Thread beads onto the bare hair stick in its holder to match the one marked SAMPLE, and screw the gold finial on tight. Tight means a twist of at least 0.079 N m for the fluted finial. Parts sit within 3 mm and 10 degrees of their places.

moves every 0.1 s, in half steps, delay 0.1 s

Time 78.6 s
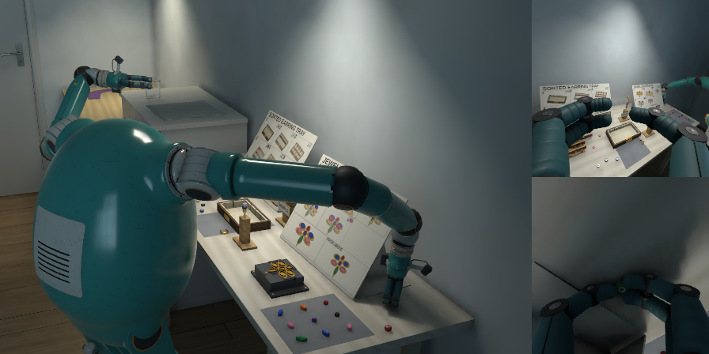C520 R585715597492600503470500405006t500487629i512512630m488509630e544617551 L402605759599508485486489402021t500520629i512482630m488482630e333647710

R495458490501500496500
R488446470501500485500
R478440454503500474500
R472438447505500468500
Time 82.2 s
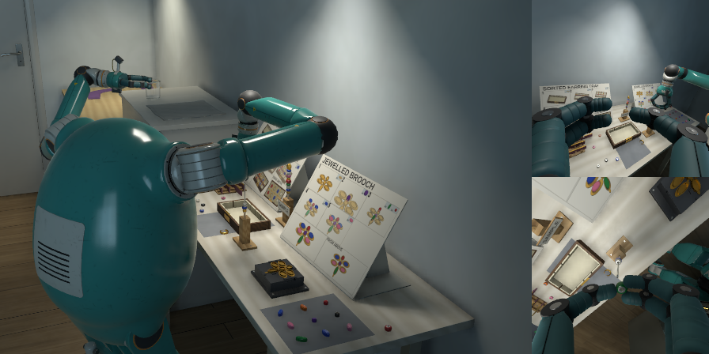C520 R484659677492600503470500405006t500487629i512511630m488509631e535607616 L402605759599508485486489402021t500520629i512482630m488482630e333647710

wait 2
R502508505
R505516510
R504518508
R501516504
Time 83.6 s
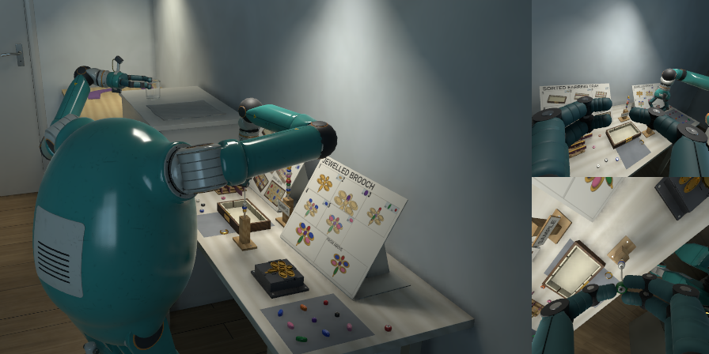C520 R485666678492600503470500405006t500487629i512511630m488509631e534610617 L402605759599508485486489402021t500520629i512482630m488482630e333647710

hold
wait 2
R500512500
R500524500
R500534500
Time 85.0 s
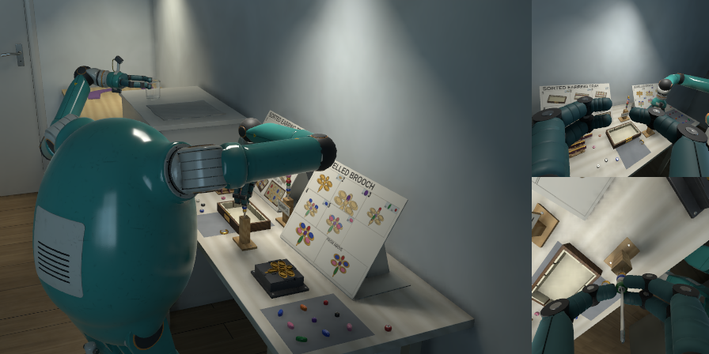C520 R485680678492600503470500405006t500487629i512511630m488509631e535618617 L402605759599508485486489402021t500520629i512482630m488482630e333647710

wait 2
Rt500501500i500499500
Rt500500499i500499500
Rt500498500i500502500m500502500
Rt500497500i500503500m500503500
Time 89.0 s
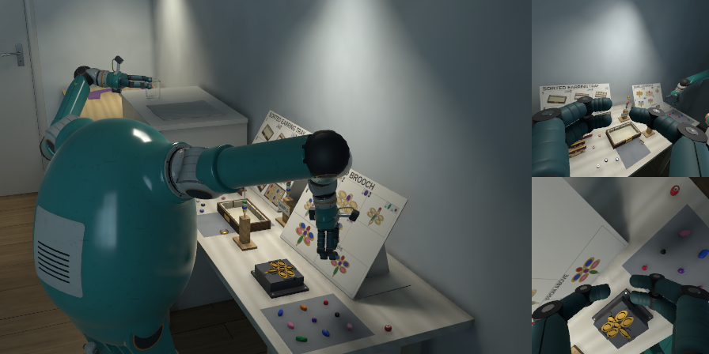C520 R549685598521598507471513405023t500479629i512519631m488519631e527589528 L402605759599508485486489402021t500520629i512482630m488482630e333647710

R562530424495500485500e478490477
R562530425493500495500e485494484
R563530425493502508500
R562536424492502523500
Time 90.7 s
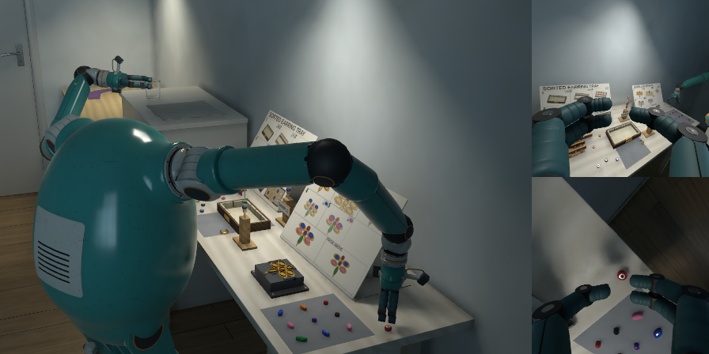C520 R577705563500600500470500405023t500479629i512519631m488519631e531596530 L402605759599508485486489402021t500520629i512482630m488482630e333647710

R499538496
R500536500
R500528500
R500520500
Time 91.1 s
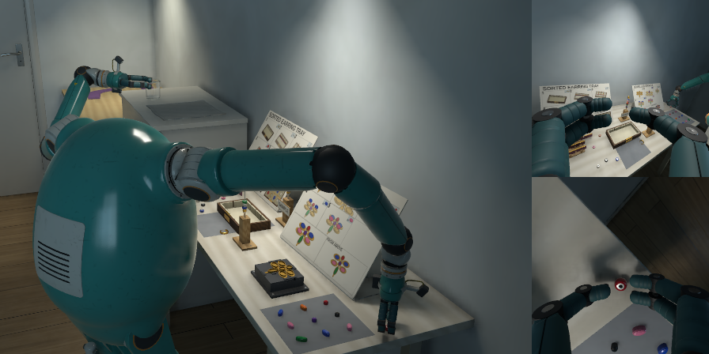C520 R577713563500600500470500405023t500479629i512519631m488519631e534600532 L402605759599508485486489402021t500520629i512482630m488482630e333647710

R500512500
R500508500
hold
hold
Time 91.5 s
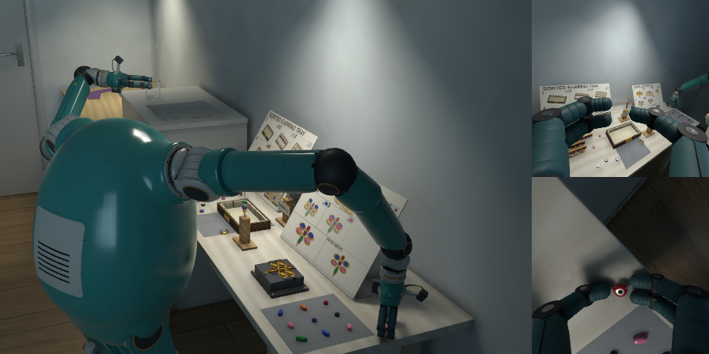C520 R577715563500600500470500405023t500479629i512519630m488519630e535601533 L402605759599508485486489402021t500520629i512482630m488482630e333647710

hold
R500502500t500506500i500495500m500495500
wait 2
Rt500503500i500495500m500496500
Rt500502500m500496500
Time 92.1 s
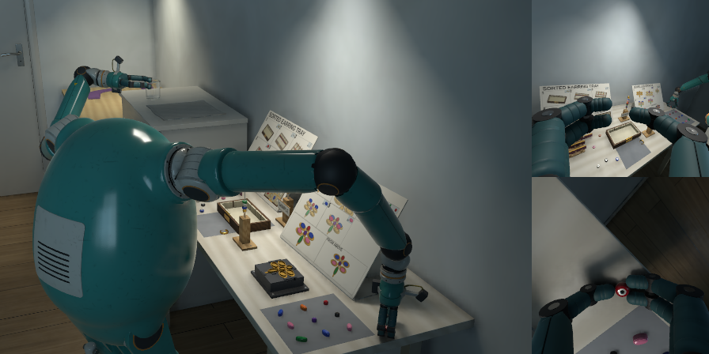C520 R577715563500600500470500405012t500485629i512514630m488514630e535601533 L402605759599508485486489402021t500520629i512482630m488482630e333647710

Rt500500501i500496500m500496500
Rt500499499i500501500m500501500
Rt500500499i500501500m500501500
hold
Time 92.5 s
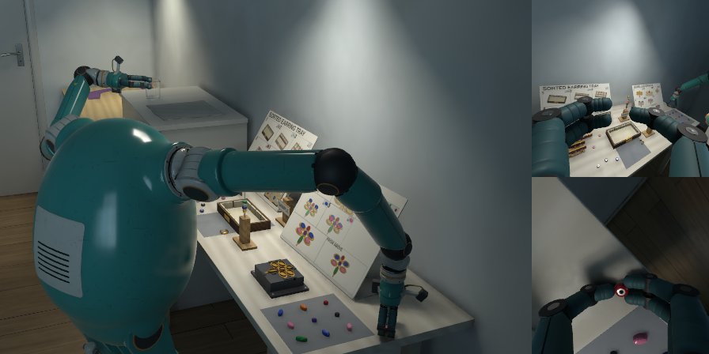C520 R577715563500600500470500405011t500485629i512512630m488513630e535601533 L402605759599508485486489402021t500520629i512482630m488482630e333647710

R500502500t500502500i500499500m500499500
hold
hold
R500496500
R500486500
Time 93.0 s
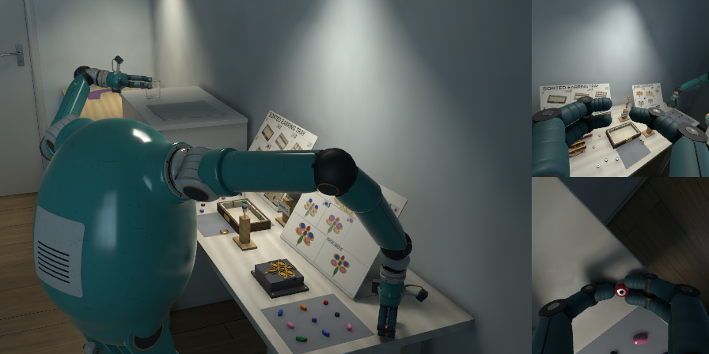C520 R576715563500600500470500405010t500485629i512512630m488513630e535601533 L402605759599508485486489402021t500520629i512482630m488482630e333647710

R499472502
R494458506499500497500
R479450522498500487500
R464448540500500477500
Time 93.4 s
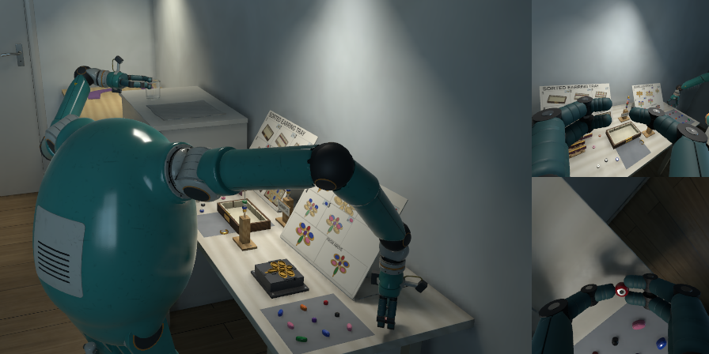C520 R575707565505600499470501405010t500485630i512512630m488513630e531596530 L402605759599508485486489402021t500520629i512482630m488482630e333647710

R452454551502502471500
R446458559503502469500
R441462568505500474500
R440464572509500482500
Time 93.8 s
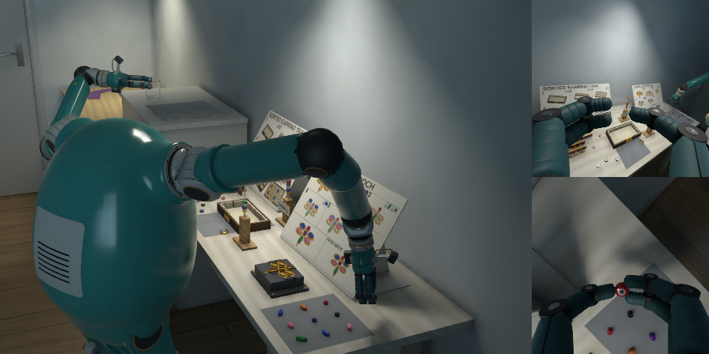C520 R565698576524597501471508405010t500485630i512512630m488513630e527590527 L402605759599508485486489402021t500520629i512482630m488482630e333647710

R439466574508500495500
R439466574507498505500
R441468574503498514500
R441468574501500520500
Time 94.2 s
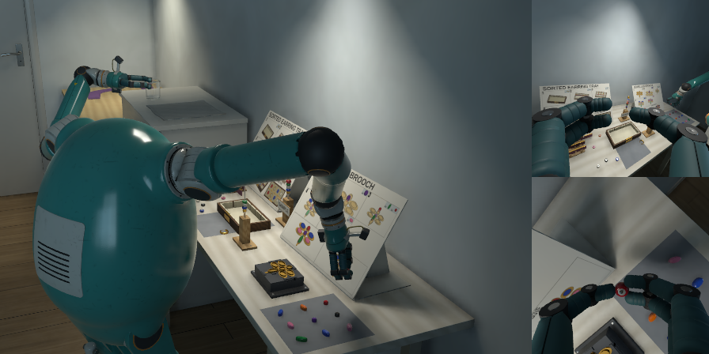C520 R552690592527596506472514405010t500485630i512512630m488513630e527590528 L402605759599508485486489402021t500520629i512482630m488482630e333647710

R440468576501500522500
R440468576499498519500
R438468576499498515500e538530554
R439468574500500511500e538524561
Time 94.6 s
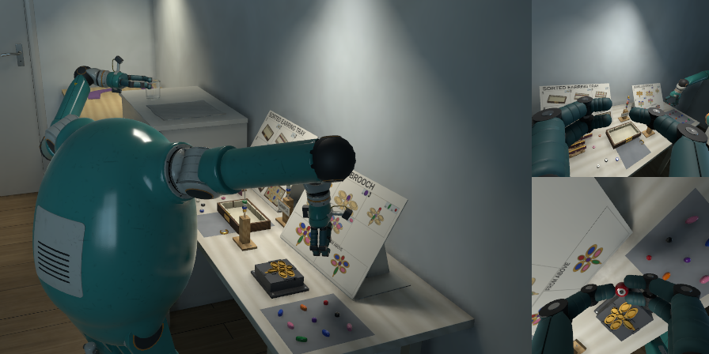C520 R537682611512599506470510405010t500485630i512512630m488513630e536597538 L402605759599508485486489402021t500520629i512482630m488482630e333647710

R438468576502500507500e535524568
R439470574501500504500e534524576
R440468576503500503500
R438468576506500500500
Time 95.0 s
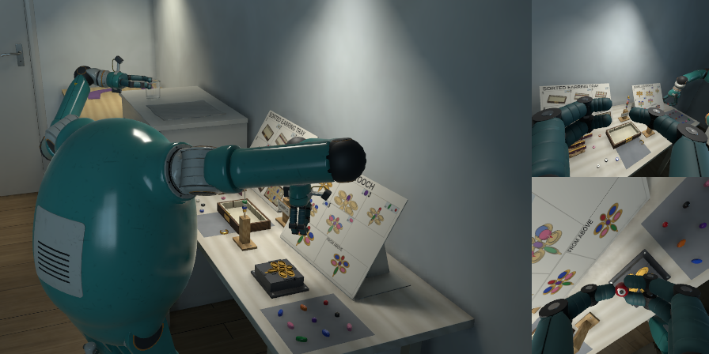C520 R524675628508599508470510405010t500485630i512512630m488513630e543602554 L402605759599508485486489402021t500520629i512482630m488482630e333647710

R437468575511500498500
R437468573513498498500
R439468574516498497500
R439468574518500496500e501502585
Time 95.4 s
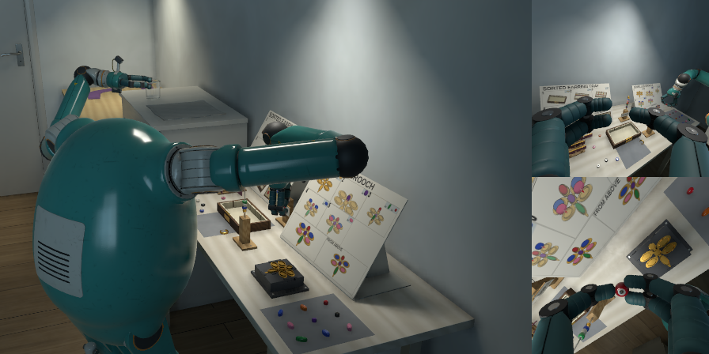C520 R510668644510598517471519406010t500485630i512512630m488513630e546605573 L402605759599508485486489402021t500520629i512482630m488482630e333647710

R438468576515500499500e493498589
R438468575508498503500e487498593
R440468578494500511500e478496607
R440474576478500513500
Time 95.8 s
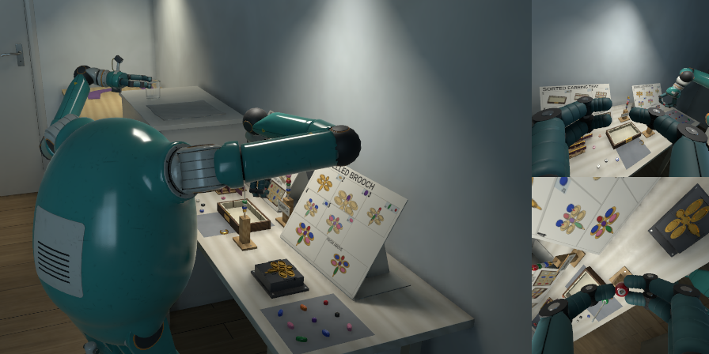C520 R499662659509597523471525408010t500485630i512512630m488513630e545605588 L402604759599508485486489402021t500520629i512482630m488482630e333647710

R444478573472500511500
R448482568475500510500
R461498550481500506500
R476508532489500502500
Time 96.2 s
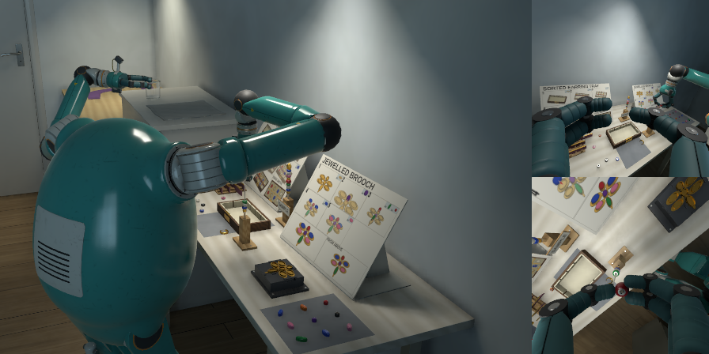C520 R487658674501600504469504405010t500485630i512512630m488513630e536604613 L402605759599508485486489402021t500520629i512482630m488482630e333647710

R488508517
hold
hold
hold
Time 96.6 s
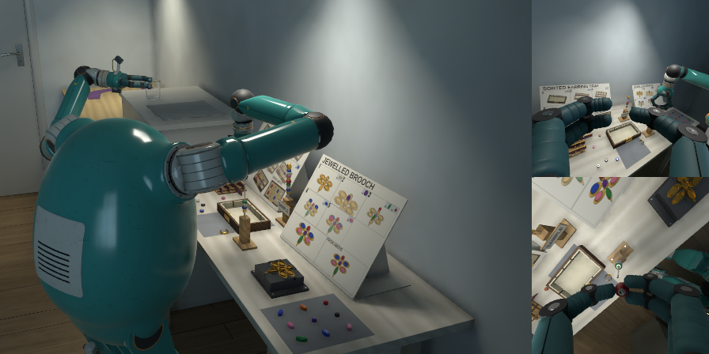C520 R484659677500600500469501405010t500485630i512512630m488513630e532605620 L402605759599508485486489402021t500520629i512482630m488482630e333647710

hold
R505510504
R510518508
R506520506
R502516505499500502500
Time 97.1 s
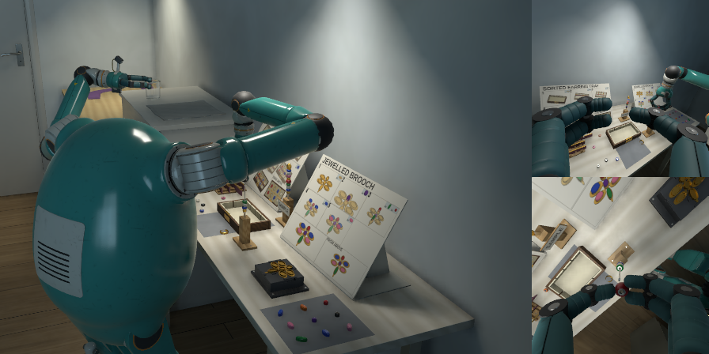C520 R485661678500600500469501405010t500485630i512512630m488513630e532606620 L402605759599508485486489402021t500520629i512482630m488482630e333647710

R499514502
R500510500
R501508498
R500508500
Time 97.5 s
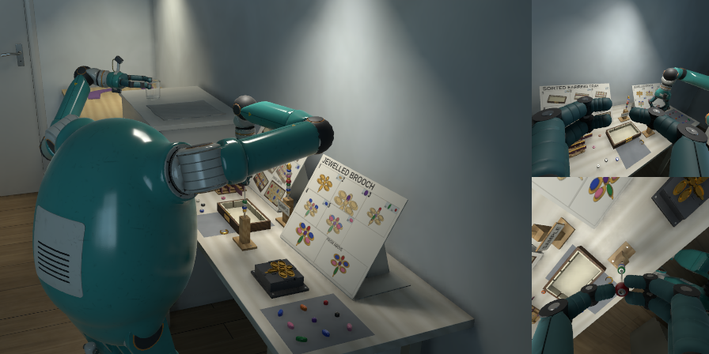C520 R485664678499600500469500405010t500485630i512512630m488513630e533608620 L402605759599508485486489402021t500520629i512482630m488482630e333647710

R500506500
R500504500
hold
R502502501
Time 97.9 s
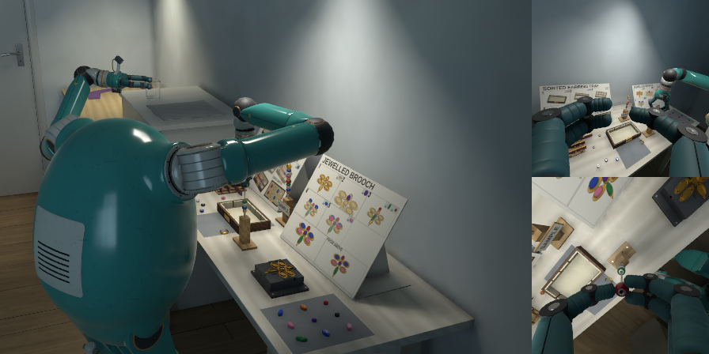C520 R485666678500600500469500405010t500485630i512512630m488513630e533609620 L402605759599508485486489402021t500520629i512482630m488482630e333647710

hold
R500500500
R500502500
R500510500
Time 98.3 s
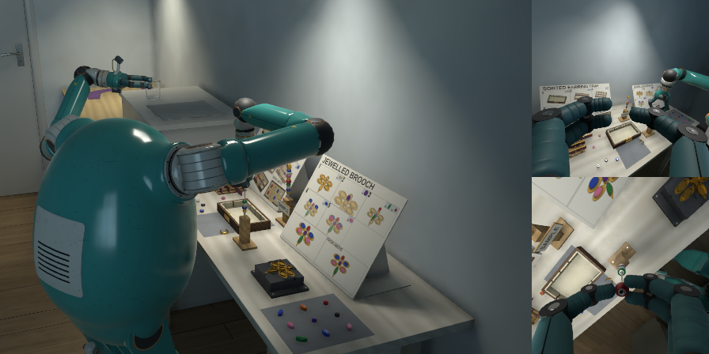C520 R486666678500600500469500405010t500485630i512512630m488513630e533609620 L402605759599508485486489402021t500520629i512482630m488482630e333647710

R500518500
R500526500
R500532500
R500534500
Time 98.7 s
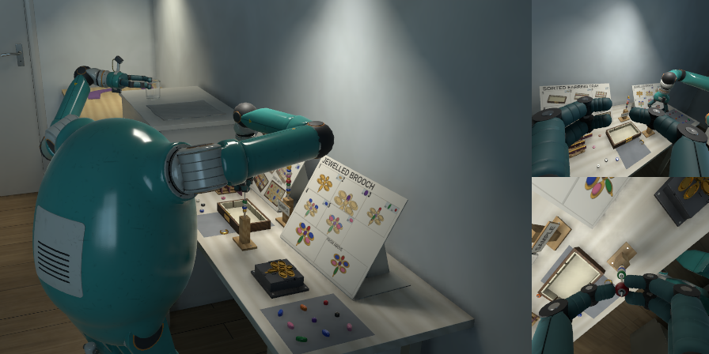C520 R486671678500600500469500405010t500485630i512512630m488513630e533612620 L402605759599508485486489402021t500520629i512482630m488482630e333647710

R500532500
R500528500
R500522500
R500512500
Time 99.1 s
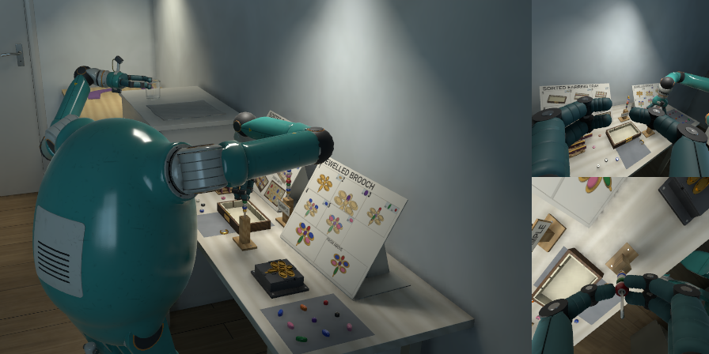C520 R486677678500600500469500405010t500485630i512512630m488513630e533614620 L402605759599508485486489402021t500520629i512482630m488482630e333647710

hold
hold
Rt500501500
Rt500501500
Rt500499500i500501500m500501500
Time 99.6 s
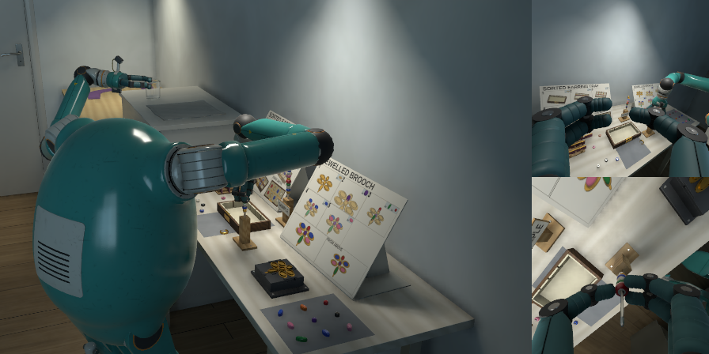C520 R486678678500600500469500405010t500485630i512512630m488513630e533615620 L402605759599508485486489402021t500520629i512482630m488482630e333647710

Rt500498500i500503500m500503500
Rt500496500i500504500m500504500
Rt500495500i500505500m500505500
Ri500504500
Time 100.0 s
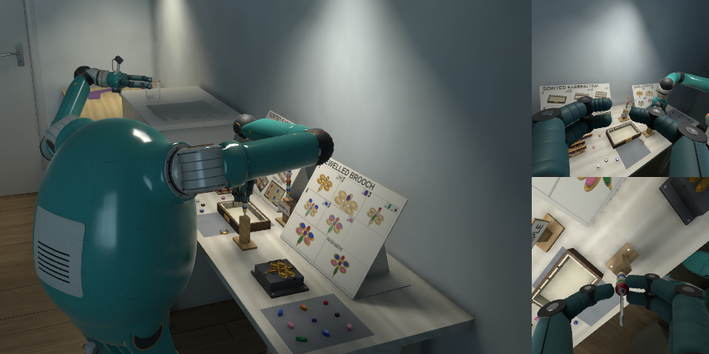C520 R486678678500600500469500405015t500483630i512515630m488515630e533615620 L402605759599508485486489402021t500520629i512482630m488482630e333647710

hold
hold
Ri500501500
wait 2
R500496500
R500480500t500501500
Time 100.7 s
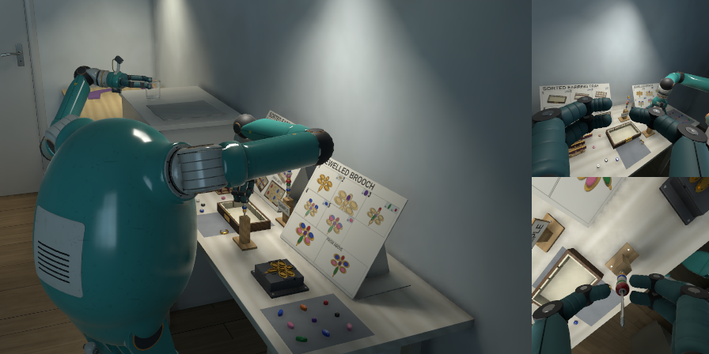C520 R486678678500600500469500405023t500479630i512519631m488519630e533615620 L402605759599508485486489402021t500520629i512482630m488482630e333647710

R500462500
R498440499
R501426496501500498500
R521424484508500496500
